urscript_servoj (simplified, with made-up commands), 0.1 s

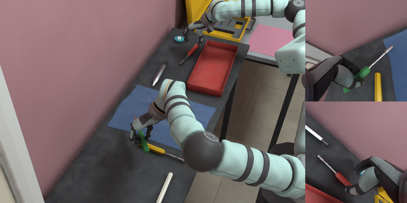R joints 119 90 -106 86 106 -56 47, 647 -437 60, 0 0 -100, 99 -14 0, 45, tips 13 10 105, 18 68 105, 4 69 105. L joints 130 59 -103 100 112 -103 139, 608 180 70, -3 0 -100, -76 -65 3, 13, tips 13 -24 105, 18 -49 106, 3 -51 105. Torso joints 115. Base. Camera 256 923 978, 29 -68 -67, -92 -40 1
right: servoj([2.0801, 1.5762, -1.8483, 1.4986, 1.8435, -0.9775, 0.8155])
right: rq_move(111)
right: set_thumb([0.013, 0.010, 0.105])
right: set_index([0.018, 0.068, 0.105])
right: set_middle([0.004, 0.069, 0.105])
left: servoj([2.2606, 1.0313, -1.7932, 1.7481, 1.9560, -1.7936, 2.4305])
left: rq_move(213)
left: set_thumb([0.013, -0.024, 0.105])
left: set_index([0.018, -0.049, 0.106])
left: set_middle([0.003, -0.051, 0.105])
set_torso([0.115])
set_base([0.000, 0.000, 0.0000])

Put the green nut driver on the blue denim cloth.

right: rq_move(110)
right: set_index([0.018, 0.068, 0.106])
right: set_middle([0.004, 0.068, 0.105])
left: servoj([2.2282, 0.9816, -1.6941, 1.8104, 1.8844, -1.7042, 2.2561])
left: rq_move(255)
left: set_thumb([0.015, -0.043, 0.099])
left: set_index([0.017, -0.036, 0.101])
left: set_middle([0.004, -0.047, 0.103])
set_base([0.000, 0.000, -0.0004])
